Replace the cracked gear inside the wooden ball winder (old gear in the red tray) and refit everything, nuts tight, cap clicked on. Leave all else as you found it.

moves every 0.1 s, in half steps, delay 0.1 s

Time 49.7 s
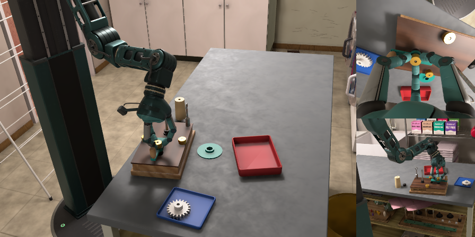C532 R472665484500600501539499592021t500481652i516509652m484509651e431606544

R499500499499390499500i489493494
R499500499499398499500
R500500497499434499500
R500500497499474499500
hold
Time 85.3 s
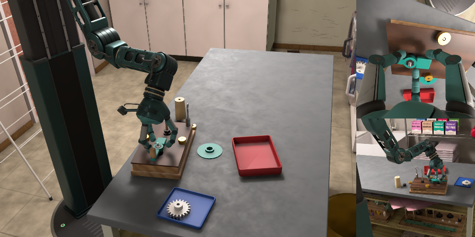C532 R471668488500600500557500582047t500469653i528516653m472516653e431606545

Rt500505497i494496497m508495496
Rt500509495i490494494m513492493
Rt500510496i489493495m515491494
Rm514492494
Ri492495497m514491494
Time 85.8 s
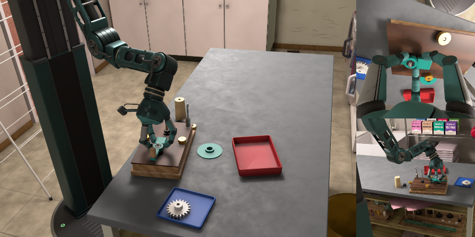C532 R471669487500600500557500582036t500474651i521512651m475514652e431606545

Rm514491494
Rm514491494
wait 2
R501468501i492496497m514491494
R499440496500498500500i492496497m514490494
R485442472500488500500i492496497m514490494
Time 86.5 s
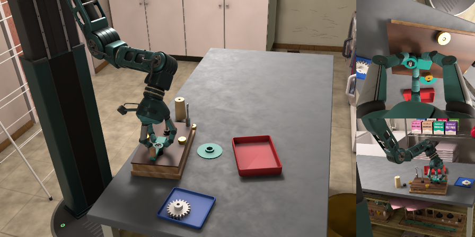C532 R471666487500600500557500582036t500474651i521512651m475514652e431606545

R469466443500476500500i492497497m513490494
R460494420500470500500i492497497m513490494
R456518410500470500500i492497497m513490493
R456538413499470501500i492497497m513490493
R460548420497470500500i492497497m514489493
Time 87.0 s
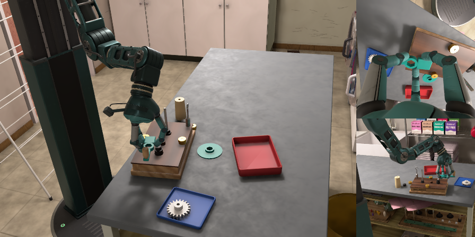C532 R464660472500600501540499592035t500475651i521512651m475514652e429604539

R468562438499472499500i492497497m513489494
R476572455499474499500i492497497m513489494
R487574473499476499500i493498498m513489494
R496566487499480499500i493498498m513489494
R499552496499488499500i493498498m513489494
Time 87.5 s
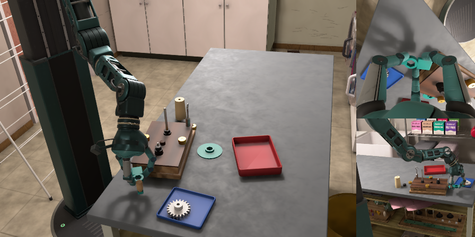C532 R456676457500600501516499599035t500475651i521512651m475514652e427600529

R500540500t499508497i493498498m514489494
R500522500t499508497i493498497m514489493
R501508501t499508497i493498498m514489494
Rt499508497i493498498m513489494
Rt499508497i493498498m513489494
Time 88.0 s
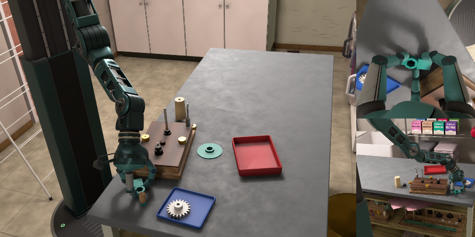C532 R456685457500600500511500599035t500475651i521512651m475514652e428597525

Rt499506498i495499498m510491496
Rt500502499i498500499m503497499
Rt500499500i501500500m499500500
Rt500499500i501501500
Rt500498500i502501500m499501500
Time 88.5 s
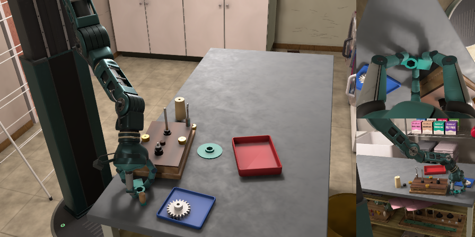C532 R456685457501600500511500599038t500473652i522513651m474515652e428597525

Rt500497500i502501500m498501500
Rt500493500i507504500m495503500
Rt500488501i512507501m490506501
Rt500487501i513508501m489507501
Rt500489501i512507501m490506501
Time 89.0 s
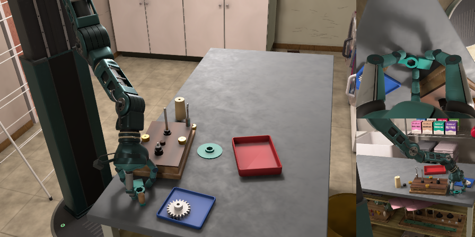C532 R456685457501600500511500599054t500464652i530517651m469518652e428597525

Rt500493501i509505501m492505501
Rt500498501i503502501m498501501
Rt500504500i495497500m505497500
R499500501t500510498i488493498m512493498
Rt500513497i484491496m516491496
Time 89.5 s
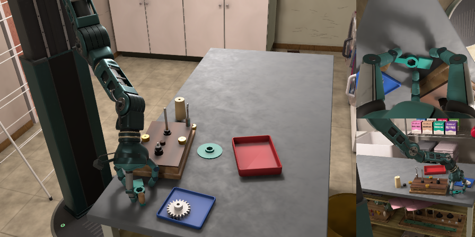C532 R456684457501600500511500599066t500459653i535520652m464521652e428597525

Rt500512497i486492496m514492496
Rt500495501i507504502m494503502
Ri511507503m490506503
Rt500491502i512507503m489507503
R501496499t500502501i499499501m502499501
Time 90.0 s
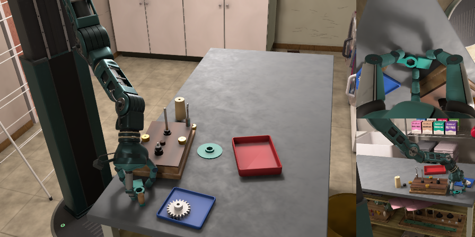C532 R456684457500600500511500599057t500462652i532518652m468518652e428597525

R501484499t500510500i490494500m510494500
R500466500t500512500
R499448501t500502500i498499499m503498499
R496440504t500505499i494496498m507496498
R485450516t500503500i497498500m502499500
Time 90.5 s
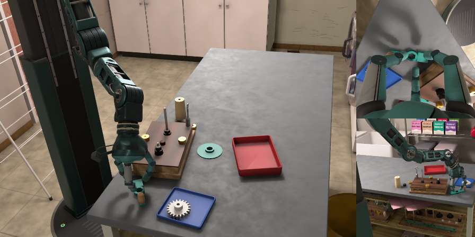C532 R456676457501600500511500599042t500470652i525515652m475514652e426600529

R469468529t500505499i495497499m505497499
R467486532501500501500t500500501i501501501m500500501
R474496525t500501500i499499500m502499500
R486502514t500505498i494496498m507496497
R496502504t500501500i499500500m501499500
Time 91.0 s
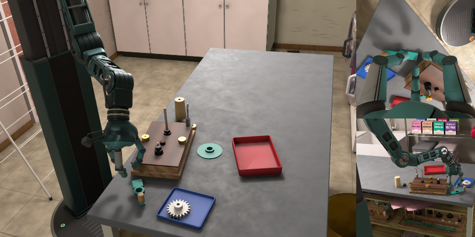C532 R449670463500600500511500599033t500474652i522513652m480512652e420606538

Rt500499501i501501501m497502501
Rm495503502
hold
R501500499 B499500499
R506500494 B496500499
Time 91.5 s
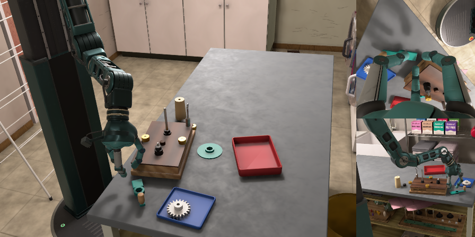C532 R449670463500600501511499599033t500475653i521512652m478512652e420607538

R510500490 B493500500
R512498487 B491500500
R515498487 B489500500
R518498484 B487500500
R519500480 B486500500
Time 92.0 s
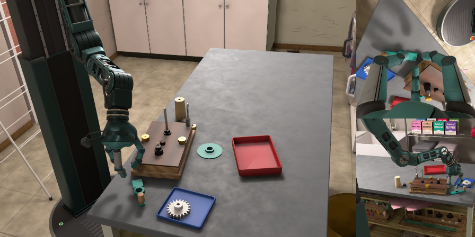C532 R449670463500600501511499599033t500475653i521512652m478513652e419605537

R521500478 B485500500
R524500478 B485500500
R522498480 B485500500
R521498481 B485500500
R521500481 B486500499
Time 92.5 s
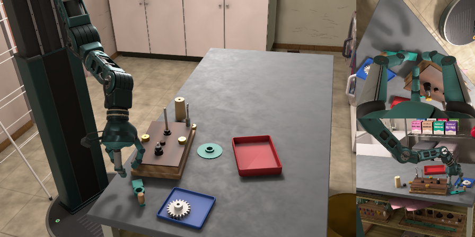C532 R449670463500600501511499599033t500475653i521512652m478513652e419599536

R519500483 B488500499
R515500484 B490500500
R511500488 B492500500
R508500491 B494500500
hold
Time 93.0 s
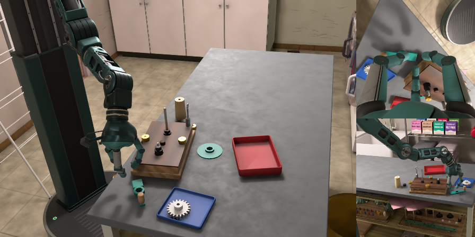C532 R449670463500600501511499599033t500475653i521512652m478513652e418594534

hold
R500502500
hold
hold
hold
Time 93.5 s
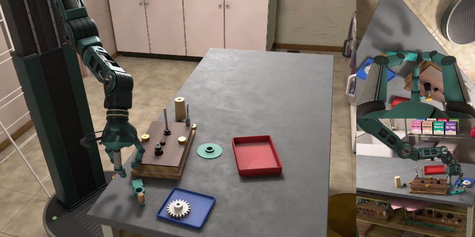C532 R449670463500600501511499599033t500475653i521512652m478513652e418593534

R503490517500514500500
R509484534500530500500
R515484545500538500500
R515488548500540500500
R517490549500540500500
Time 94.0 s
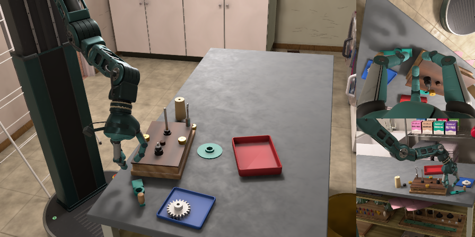C532 R451667470500600500532500595033t500475653i521512652m478513652e419596538

R515492551501540501500
R514492549501540501500
R514492549501540501500
R515492551500538500500
R515494551500538500500
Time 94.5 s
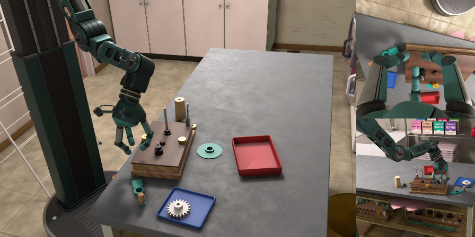C532 R455665483500600500564500577033t500475653i521512652m478513652e422598545

R515494551501540501500
R515494551501540501500
R517496549501540501500
R515498548500538500500
R514502544501536499500
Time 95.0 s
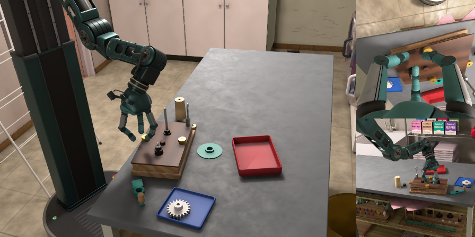C532 R459664496500600500587500549033t500475653i521512652m478513652e425599549

R509506537503530500500
R505504521501518501500
R502502507
hold
hold
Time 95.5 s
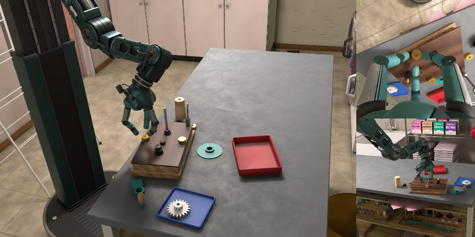C532 R460665503499600500595501533033t500475653i521512652m478513652e427599551

R501510501501500499500
R501522501
R501526501
R500522500
R500518500
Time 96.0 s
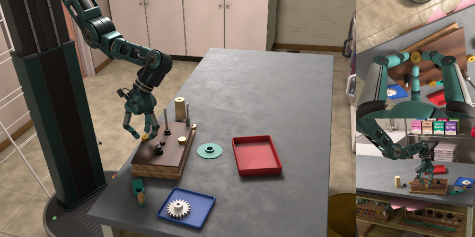C532 R461669503500600501595500532033t500475653i521512652m478513652e428598550

R500512500
R500506500
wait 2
Rt500503500i498499500m502499500
R500500500500496500500t500505500i496498500m504498500
R500500500500484500500t500505500
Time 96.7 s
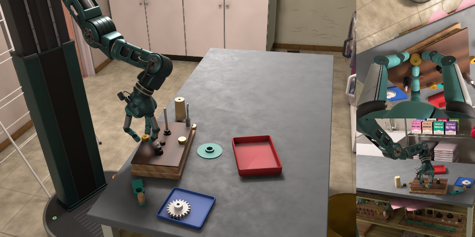C532 R461671503500600500595500533033t500475653i521512652m478512652e428598550

R500500500500466500500t500505500i496498500m504498500
R499502501500434500500t500504500i498499500m504498500
R500502500499404499500t500503498i496498498m504498498
R500504500499388499500t500508496i490494495m510495495
R499504501500384500500t500513493i483490491m516491491
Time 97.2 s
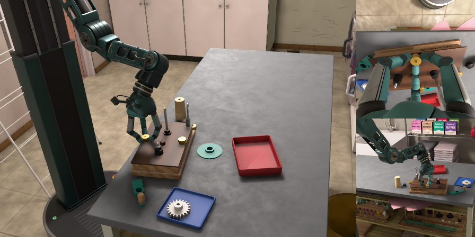C532 R461671503500600501570499571023t500481653i518510653m483510653e422603556

R499504501500384500500t500517492i479488488m520489488
R500504500499386499500t500517491i479488487m521488487
R500502500499392499500
R500502500499398499500
R500502500499430499500
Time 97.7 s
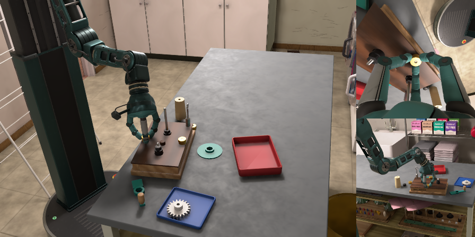C532 R461672503500600500475500597020t500482652i516509651m484509651e408611565

R499502499500468500500
Rt500516492i481489488m520488488
Rt500511495i486492493m515491492
Ri486492492
Rt500505498i493496497m507496497
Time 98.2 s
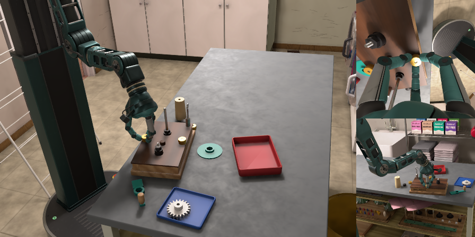C532 R461672503500600500445500584020t500482652i516509651m484509652e406611565

R500502500500502500500t500500499i499500500m501500500
R500500500500514500500t500499500i501500500m499500500
R500496500500528500500t500499500i501501500m499501500
R500496500500556500500t500498500i502501500m499501500
R500498500501586501500i502501499m498501499
R500500500501604501500t500498499
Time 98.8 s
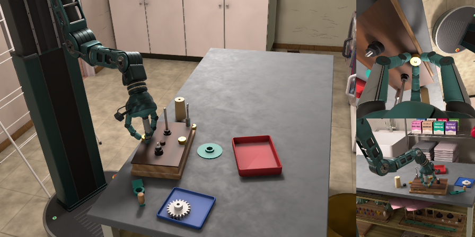C532 R460671503500600500473500596026t500479652i518511652m481511652e407611565

R503498500500612500500i501501500
R504498499499614501500t500498501i502501501m499501501
R503498497499614501500t500498501m499501501
R501500499500614500500
R500500500500614500500
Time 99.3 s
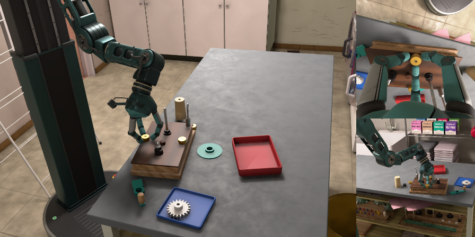C532 R461671503500600500568500574031t500476652i520512652m479512652e420605558

R500500500501614501500t500499500i501501500m499500500
R501498499501614501500
R501498499500614500500
R499500499500614500500
R499500499501614501500
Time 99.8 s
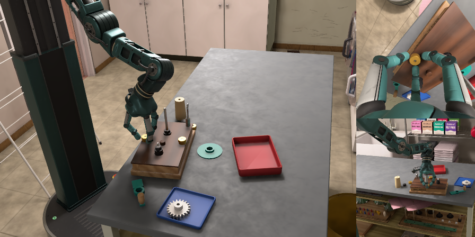C532 R461671503501600500598499479033t500475652i521512652m479512652e432591543

R499498499501614501500
R497498500500614500500
R497502500500614500500
R499500501501614499500
R499500501501614499500
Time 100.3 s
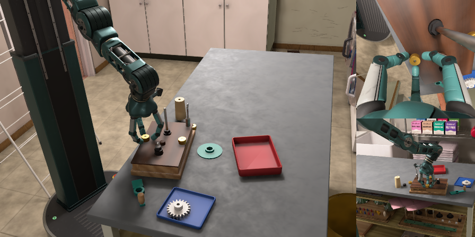C532 R461671502500600500531500405033t500475652i522512652m479512652e430585533

R497502503500614500500
R499500501500614500500
R499500501500614500500
R499500501500614500500
R499500501500612500500
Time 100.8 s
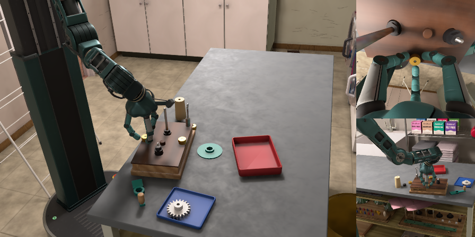C532 R461671503499600500434499425033t500475652i522512652m479512652e415600542

R499500501500612500500
R499502501499614499500
R499502501499614499500
R501500501500610500500
R501500501500604500500
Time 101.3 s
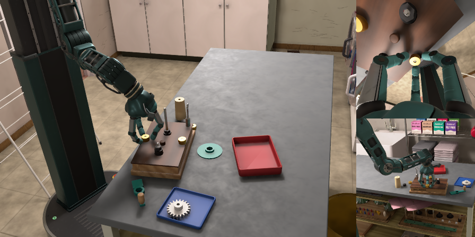C532 R460671503500600500402500519033t500475652i522512652m479512652e406610558

R503500500499586499500
R503500500499548499500
hold
hold
hold
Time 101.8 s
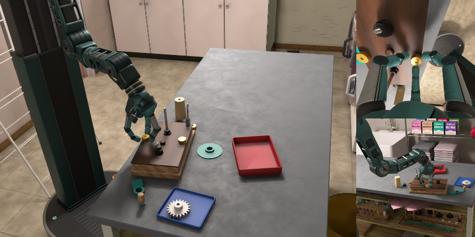C532 R461671503501600500422500563033t500475652i522512652m479512652e404611564

hold
hold
R499502504
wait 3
Rt500504500i497498500m503498500
R500500500500496500500m504498500
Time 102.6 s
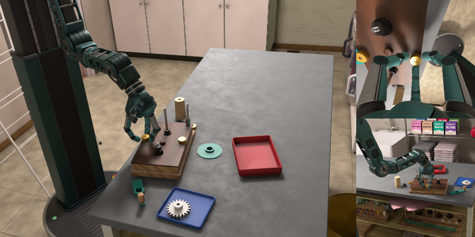C532 R461671503500600500422500563033t500475652i522512652m479512652e404612565

R500500500500484500500t500504500i497498500
R500500500500466500500t500504500i496498500m504498500
R500500500500436500500t500504500m503498500
R500502500500408500500t500501500i499499500m501499500
R500502500500392500500t500504498i495497497m504497497
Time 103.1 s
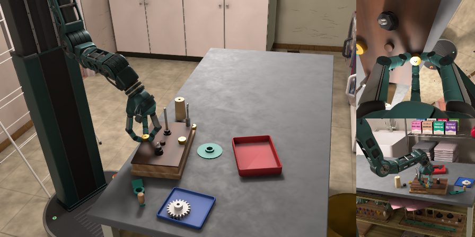C532 R461671503500600500409500541024t500480653i518510653m483510652e404611563

R500500500500388500500t500507496i491495495m508495495
R501500499500386500500t500510495i487493493m511493494
R501500499500386500500
R500498500501384499500
R500498500501386499500
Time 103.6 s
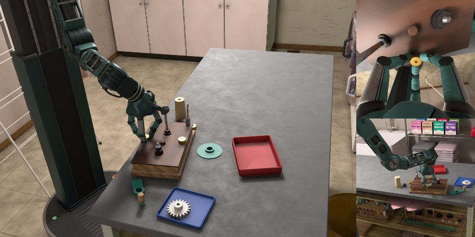C532 R461672503500600500417500444021t500481651i517510651m484509651e411605549

R501498499500386500500
R501498499499386501500
R503498500500386500500
R501498501500386500500
R501498501500384500500
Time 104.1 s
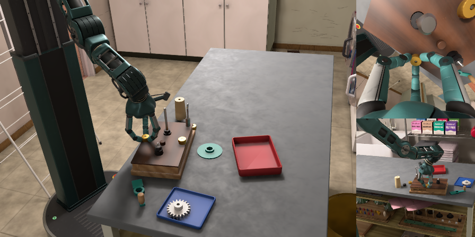C532 R460672503501600500506500400021t500482651i517510651m484509651e424591535

R501498501499384501500
R501498501499384501500
R503498503499386501500
R503500503497386500500
R501500501499386499500
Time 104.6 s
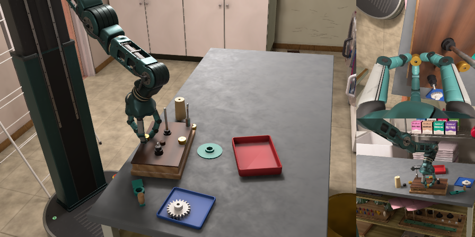C532 R461672503500600501589500455021t500482651i517510651m484509652e434586537

R500500503499384499500m512493494
R500500503497384500500
R500500503497384500500
R500500503499384499500
R500500503497384497500
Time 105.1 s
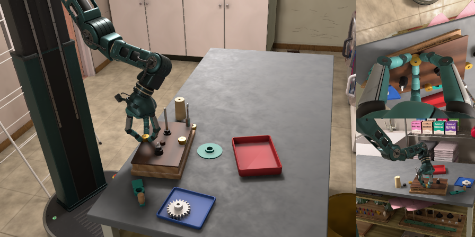C532 R461672503500600502584499554021t500481651i516509651m484509652e426600553

R499500501497384497500
R499500501497384497500
R499500501497384497500
R499500501497390497500
R499500501497398497500
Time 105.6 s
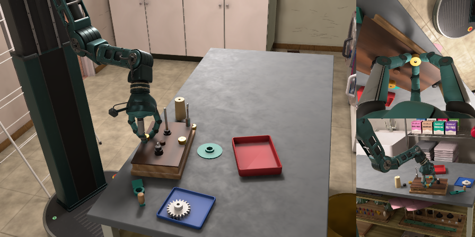C532 R461672503499600501496499600021t500481652i516509651m484509651e411610563

R500498500497424497500
hold
R500498500500490497500
Rt500507497i491495496m509494495
Rt500506498i493496497m507496497
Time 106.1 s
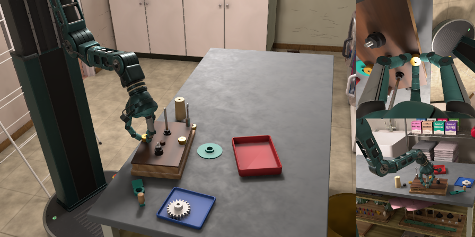C532 R461671503500600500445500584021t500481652i517510651m484509651e406611565

hold
hold
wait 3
R500498500500502500500t500504498i495497497m505497497
R500498500500504500500t500501499i498499499m502499499
R500498500500516500500t500499500i501500500m499500500
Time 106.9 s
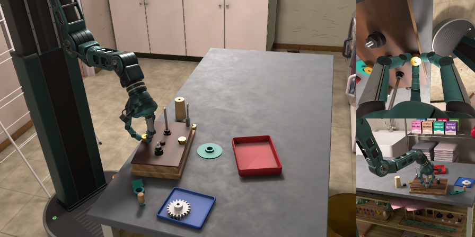C532 R461671503500600500446500584022t500481652i517510652m484509652e405611565

R500498500500534500500t500499500i501501500m499501500
R500498500500566500500t500498500i502501500m498501500
R500500500500592500500t500497500i502501500m498501500
R500500500500608503500m498501500
R503500500500614503500t500498500m498501500
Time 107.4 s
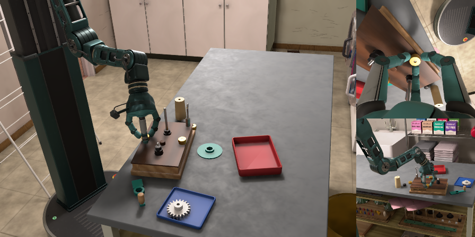C532 R460671503500600501497499600028t500477652i520511652m481511652e409610565

R504498499499614501500i501501500m498501500
R501500499500614500500
R501500499500614500500
R500498500500614500500t500499500i501501500
R500498500500614500500
